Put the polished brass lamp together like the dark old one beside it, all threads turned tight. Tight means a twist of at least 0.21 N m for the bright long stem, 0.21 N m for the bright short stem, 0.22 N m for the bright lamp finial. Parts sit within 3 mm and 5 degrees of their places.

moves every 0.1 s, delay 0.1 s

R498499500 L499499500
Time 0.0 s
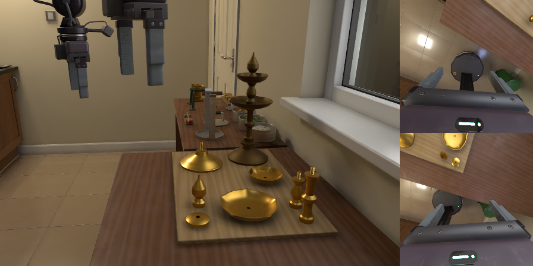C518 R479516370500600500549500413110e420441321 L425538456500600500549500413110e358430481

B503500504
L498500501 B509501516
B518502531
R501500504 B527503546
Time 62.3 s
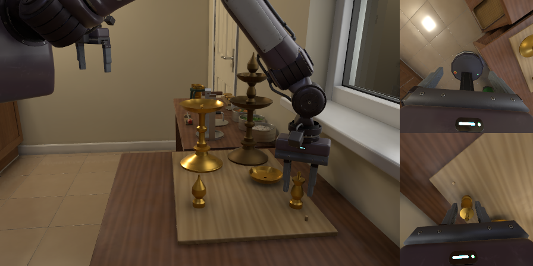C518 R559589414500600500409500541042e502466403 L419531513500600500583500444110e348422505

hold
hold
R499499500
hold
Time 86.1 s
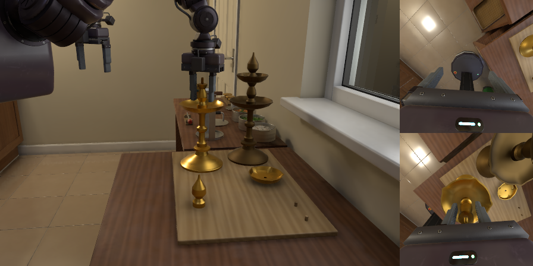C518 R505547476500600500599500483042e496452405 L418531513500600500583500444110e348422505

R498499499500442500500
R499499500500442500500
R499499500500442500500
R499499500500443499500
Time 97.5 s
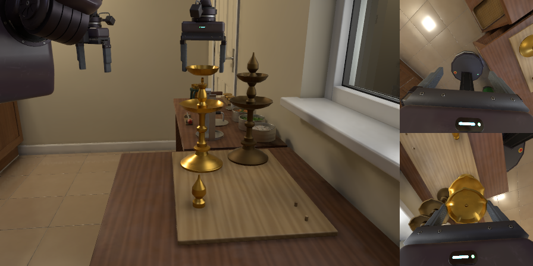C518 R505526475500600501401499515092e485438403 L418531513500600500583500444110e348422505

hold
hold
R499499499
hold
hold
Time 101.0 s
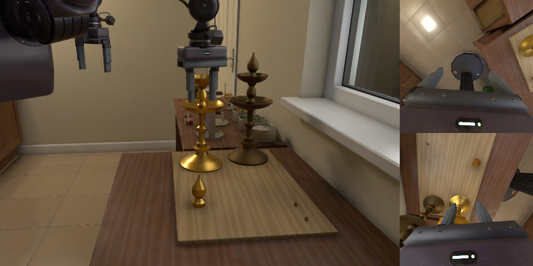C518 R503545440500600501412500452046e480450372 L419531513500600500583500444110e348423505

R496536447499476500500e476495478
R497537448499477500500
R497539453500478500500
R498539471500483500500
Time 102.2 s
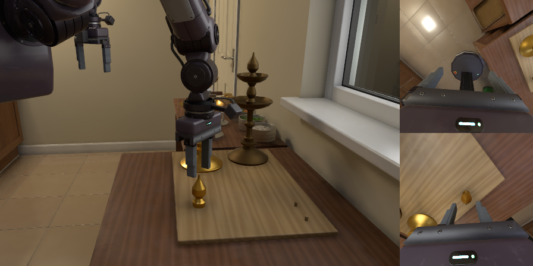C518 R502575415500600500443500418046e478453367 L418531513500600500583500444110e348422505

R499512499
R499524499
R498528499
R499525499
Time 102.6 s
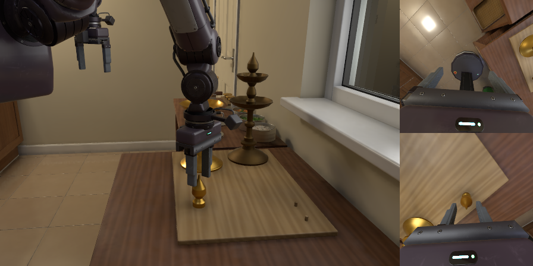C518 R502582415500600500443500418046e481457368 L418531513500600500583500445110e348422505

R498520499
R498514500
R499507500
hold
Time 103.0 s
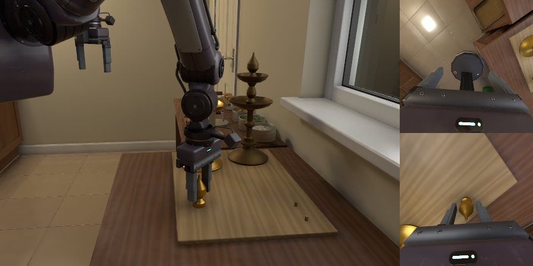C518 R502590415500600500443500418046e486463369 L418531513500600500583500444110e348422505

hold
R498499500
R498499500500500500460
R499499500500500500460
R499499500500500500460
hold
R498499500500500500461
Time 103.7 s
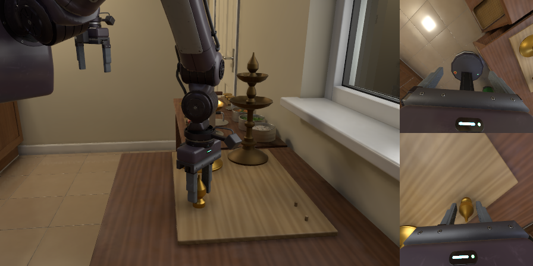C518 R502590415500600500443500418033e486464369 L418531513500600500583500445110e348422505

hold
hold
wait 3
R499490499
R499480499
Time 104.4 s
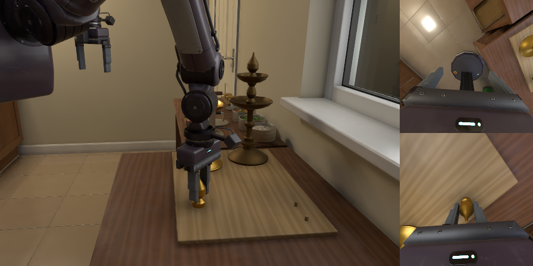C518 R502590415500600500443500418032e486462369 L418531513500600500583500445110e348422505

R499467500500499499500
R498456500500497499500
R499446500500494500500e469470492
R499439500500493500500e463471491
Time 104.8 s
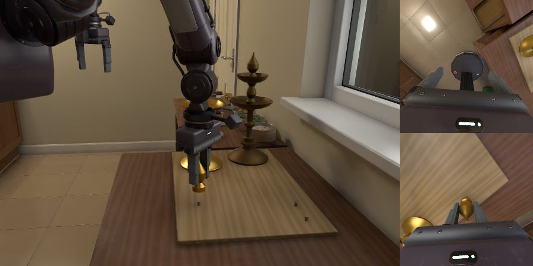C518 R502574415500600500446500416032e475451367 L418531513500600500583500445110e348422505

R500437501500492500500e462474492
R502438504500491500500e471491487
R507441514500491500500e491508487
R513446525500491500500e510506501
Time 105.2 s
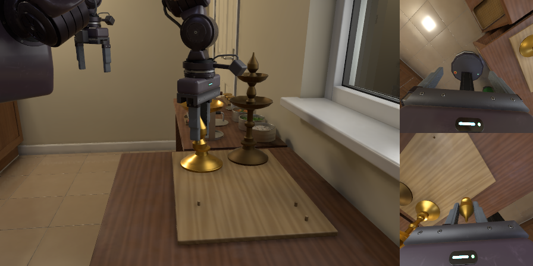C518 R502551416501600500456500410032e463444363 L418531513500600500583500445110e348422505

R518458538500491501500e522492523
R522467548500492501500e528485538
R518473554500492500500e528486543
R512474556500491499500
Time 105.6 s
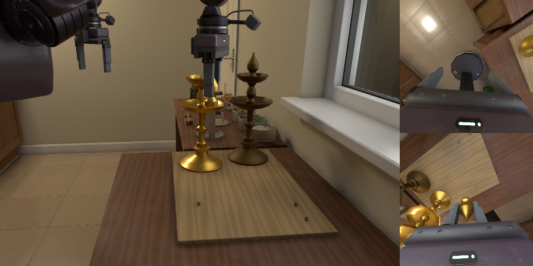C518 R510532431500600499467499405032e470442371 L419531513500600500583500444110e348423505

R503474556501491499500
R494474556501492499500e511488544
R487475555501492499500
R484478552501492500500
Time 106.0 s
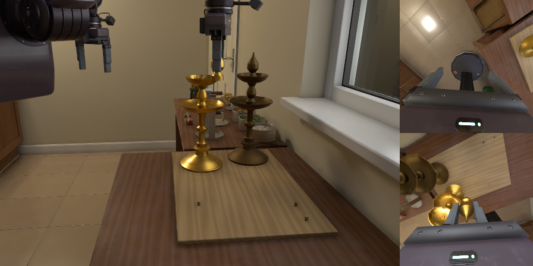C518 R513521456500600499480499402032e477436390 L418531514500600500583500444110e348422505

R486489542501494500500e505495534
R489501528501496500500e511505522
R495508512e511507511
R498509502e507505505
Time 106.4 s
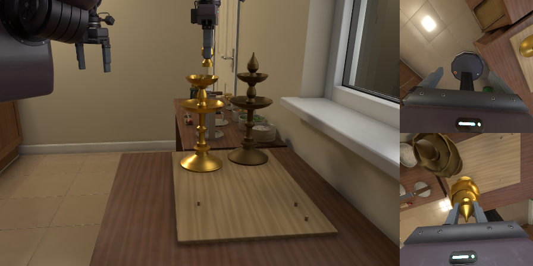C518 R508518475500600499489499401032e481435404 L418531514500600500583500445110e348422505

R499505498e504503503
hold
hold
hold
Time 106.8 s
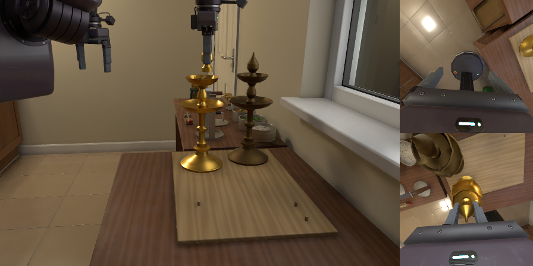C518 R508520475500600500489500401032e482435404 L419531513500600500583500444110e348422505

R498498500
hold
R498499499
R496501499500499500500
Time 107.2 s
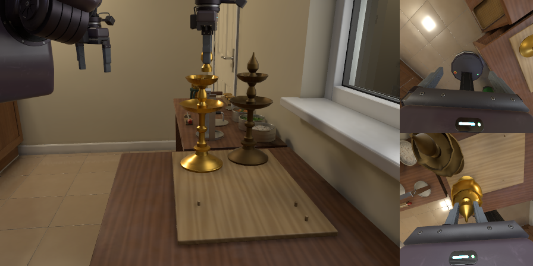C518 R508520475500600500489500401032e481435404 L418531514500600500583500445110e348422505

R493503500499498500500
R491505501
R491505501500499500500
R494504500500499500500
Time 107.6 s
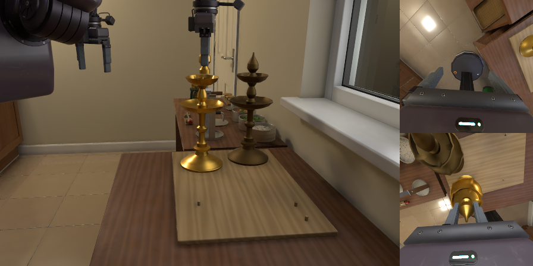C518 R506522476500600499491499400032e482436405 L418531513500600500583500444110e348422505

R497503499
R498503499
R498503499
R498505500
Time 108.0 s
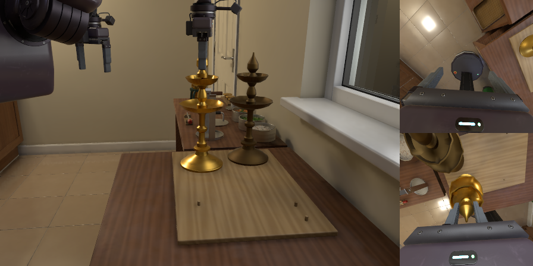C518 R505525476500600499492499400032e483436405 L418531513500600500583500444110e348422505

R499506500
R499503499
hold
hold
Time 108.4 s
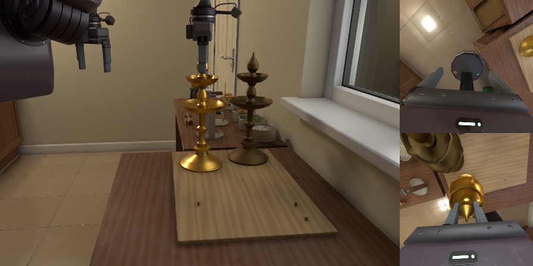C518 R505527476500600499492499400032e483437405 L418531513500600500583500444110e348422505

R498500499500524500500
R498500499500549500500
R498500499500557500500
R498500499500558500500e512513499
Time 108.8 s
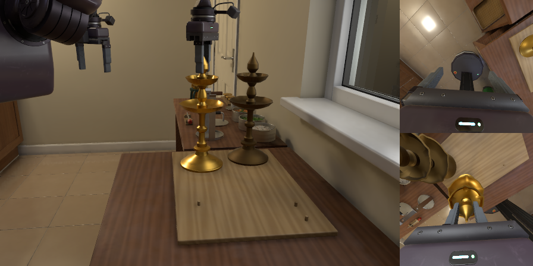C518 R505527475500600499448499414032e485439404 L418531513500600500583500445110e348422505

R498500499500559500500
R498500500500558500500e505506500
R498500500500558500500e501501501
R498500500500558500500
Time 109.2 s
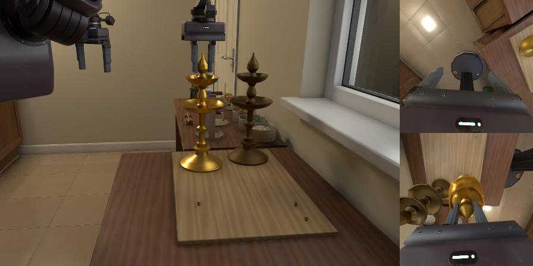C518 R504527475499600500401499486032e488443403 L418531513500600500583500444110e348422505

R498500500500558500500e500500500
R498500500500558500500
R498500500500558500500e501501501
R498500500500558500500e500499501
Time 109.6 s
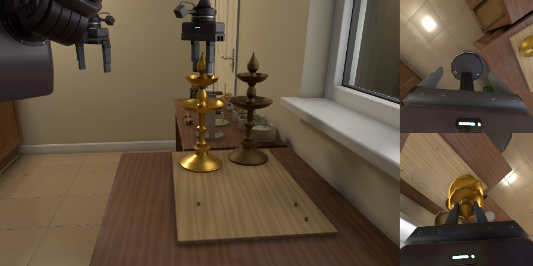C518 R504527475499600501426499567032e489443403 L418531513500600500583500444110e348422505

R498500500500558499500
R499500500500558500500e499499502
R499500500500558500500
R499500500500558500500e501501503
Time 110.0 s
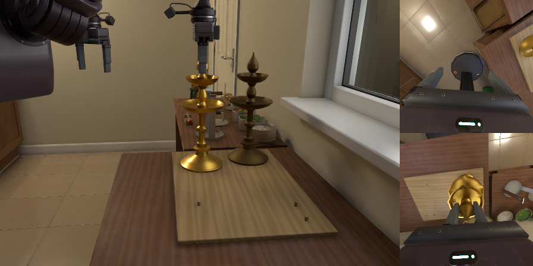C518 R504527476500600501504499600032e489443402 L418531513500600500583500444110e348422505

R499500500500558500500e499498504
R499500500500558500500
R499500500500558500500e500498504
R499500500500559500500
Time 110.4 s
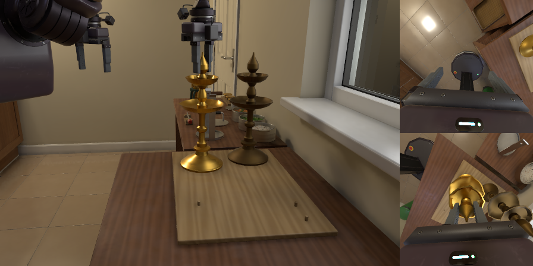C518 R504527476501600501580499560032e489444402 L418531513500600500583500445110e348422505

R499500499500558500500e501501504
R499500499500558500500e498497505
R499500499500558500500
R499500499500558500500e500500505
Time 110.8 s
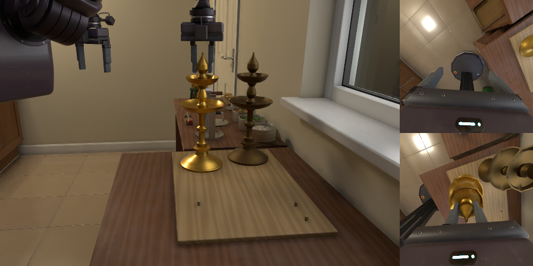C518 R505527476501600500597499477032e489443403 L418531514500600500583500444110e348422505

R499500499500558500500e499499505
R498501499500555500514
R498501499500538500500
R498501499500518500500
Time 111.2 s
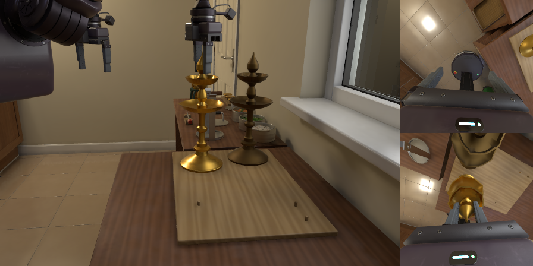C518 R505527476501600499546499411035e489444403 L418531513500600500583500444110e348422505

R498501499500507500500
hold
R498498500
hold
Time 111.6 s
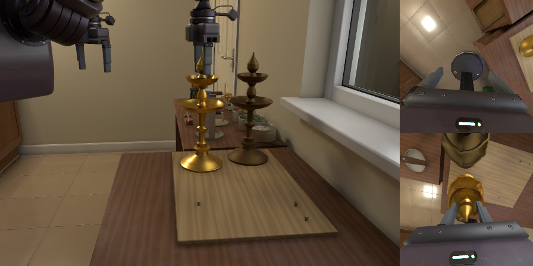C518 R505527476500600499540499408046e490444403 L418531513500600500583500444110e348422505

hold
hold
R499499500500476500500
R498499500500451500500
R498499499500443500500
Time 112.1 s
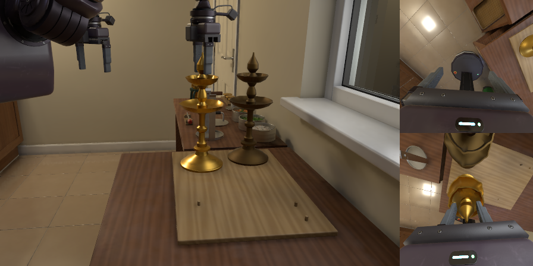C518 R505527476500600499553499415046e489444404 L418531513500600500583500445110e348422505

R498499499500442500500
R498499500500442500500
R498499499500442500500e496495502
R499499499500442500500e499499501
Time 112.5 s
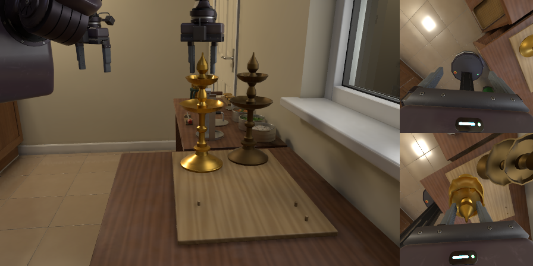C518 R504527476500600500599500486046e486440404 L418531513500600500583500444110e348422505

R499499500500442500500e502502501
R499499500500443500500
R499499500500442500500e499499502
R498499499500442499500e502502501
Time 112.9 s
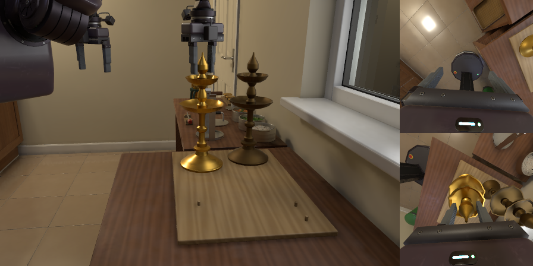C518 R505527476500600500574500567046e485439404 L419531513500600500583500444110e348422505

R498499499500443500500
R498499500500442500500e502501502
R498499500500442500500
R499500499500442500500e501501502
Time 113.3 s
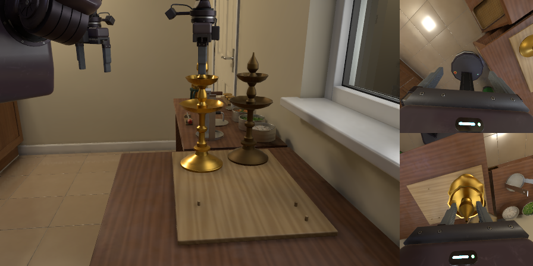C518 R504527476500600500484500599046e485439404 L418531513500600500583500445110e348422505

R499499499500442500500e501501502
R498499499500442500500e501500503
R498499500500443499500e500499503
R498499500500443500500e501500503
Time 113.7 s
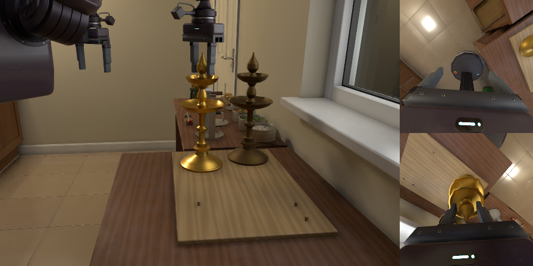C518 R504527475500600500420500560046e486439404 L418531513500600500583500444110e348422505

R499499500500442500500e501501503
R499499500500442500500
R498499499500442500500e501501502
R498498499500442500500
